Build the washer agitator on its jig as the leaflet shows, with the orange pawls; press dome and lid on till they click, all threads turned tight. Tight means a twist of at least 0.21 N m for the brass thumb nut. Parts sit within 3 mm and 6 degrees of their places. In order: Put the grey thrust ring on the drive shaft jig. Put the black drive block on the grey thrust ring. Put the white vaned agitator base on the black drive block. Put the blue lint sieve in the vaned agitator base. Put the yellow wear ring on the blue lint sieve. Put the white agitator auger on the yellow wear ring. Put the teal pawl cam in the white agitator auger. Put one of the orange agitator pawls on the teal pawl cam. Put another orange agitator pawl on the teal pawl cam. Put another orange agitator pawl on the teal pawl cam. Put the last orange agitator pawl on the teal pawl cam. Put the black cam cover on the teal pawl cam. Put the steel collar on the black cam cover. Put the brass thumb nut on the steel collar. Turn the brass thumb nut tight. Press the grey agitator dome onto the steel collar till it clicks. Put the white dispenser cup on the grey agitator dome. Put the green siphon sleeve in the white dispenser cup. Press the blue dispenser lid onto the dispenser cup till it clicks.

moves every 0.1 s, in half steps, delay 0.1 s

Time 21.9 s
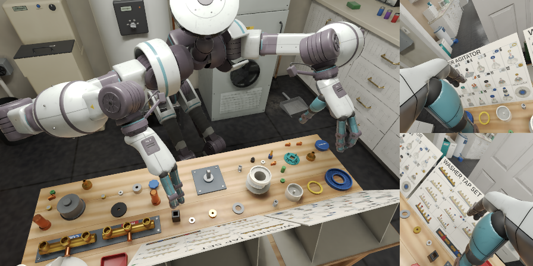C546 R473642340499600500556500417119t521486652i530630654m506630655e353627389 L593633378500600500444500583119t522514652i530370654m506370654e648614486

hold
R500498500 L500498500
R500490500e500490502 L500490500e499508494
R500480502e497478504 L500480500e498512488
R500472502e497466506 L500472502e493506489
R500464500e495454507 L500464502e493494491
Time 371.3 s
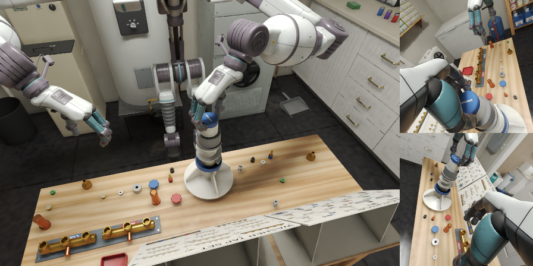C546 R414627371500600500595500468084t521506653i533610655m509610654e312556456 L505623384501600499573500569049t522478653i534409654m509409654e614599464

L500500498
hold
hold
hold
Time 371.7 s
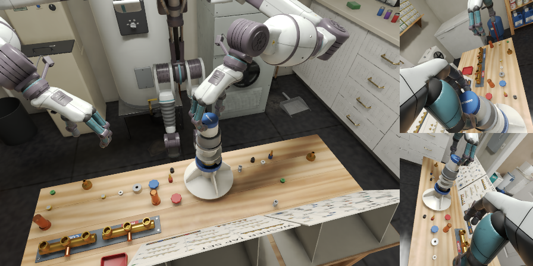C546 R415628370500600500595500468084t521506653i533610655m509610654e312556456 L506623383501600500573499568049t522478653i534409655m509409654e614599464

hold
hold
hold
L500500498
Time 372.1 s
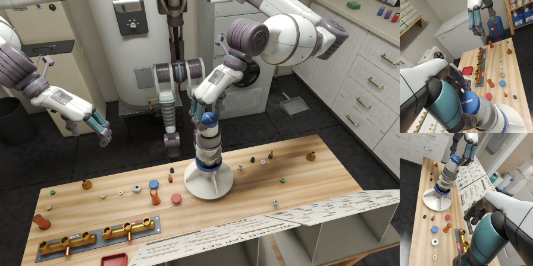C546 R415628371500600500595500468084t521506653i533610655m509610654e312556456 L506623384501600500573499568049t522478653i534409655m509409654e614599464

L500500500
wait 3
Lt502474495i499513498m500512497
Lt500492499i500504499m500504499
Lt500501500i500499500m500499500
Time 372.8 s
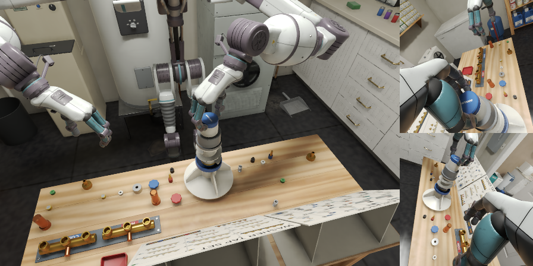C546 R415628371500600500595500468084t521506653i533610655m509610654e312556456 L506623383501600500573499568050t522479653i535408655m509409654e614598464

L500502500
Li499499500m500499500
Lt501500500i500499500m500499500
Lt500502500i500497500m500497500
Lt500505500i500493500m500493500
Li500494500
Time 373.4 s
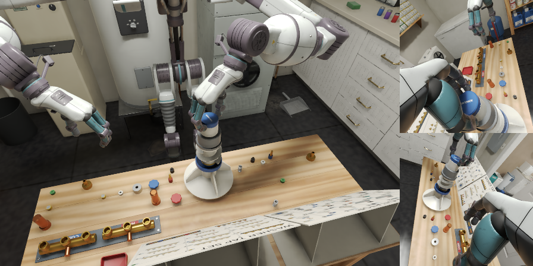C546 R415628371500600500595500468084t521506653i533610655m509610654e312556456 L506623383501600500573499568058t522483653i534404655m509404654e614599464

Lt500502500i500497500m500496500
L500496500t500499500
L500482500
L500464500
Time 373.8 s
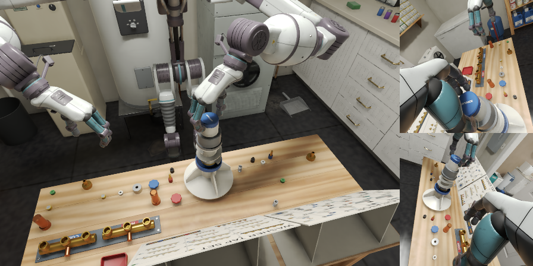C546 R415628371500600500595500468084t521506653i533610655m509610654e312556456 L506621383501600500573499568063t522484653i534401655m509401654e614598463

L500448500
L506442501t500502500i499498500m500498500
L521446507t499505500i499495500m500494500
L543460517t500509500i500491500m500491500
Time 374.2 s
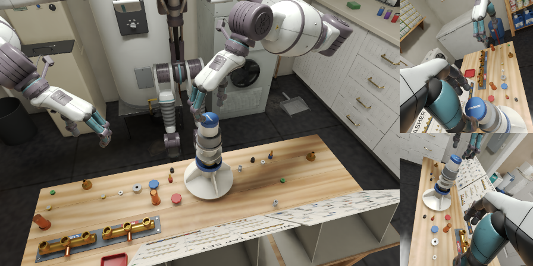C546 R414628371500600500595500468084t521506653i533610655m509610654e312556456 L507610384501600500573499568067t522485653i533399655m509398654e615593462

L574482526t500508500i500492500
L597504533
L608518538502498500500
L608522538m500499500
